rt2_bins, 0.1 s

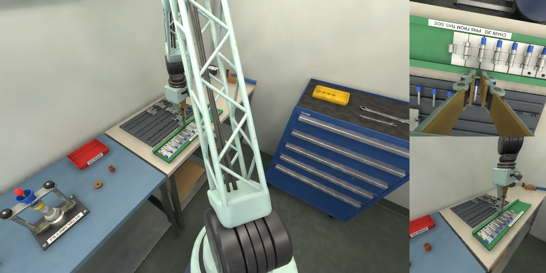R 608 -436 68, 1 0 -100, -3 100 0, 10. Camera 28 144 726, 42 -58 -70, -81 -58 0

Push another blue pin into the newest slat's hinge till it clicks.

0 108 123 128 128 128 127 255
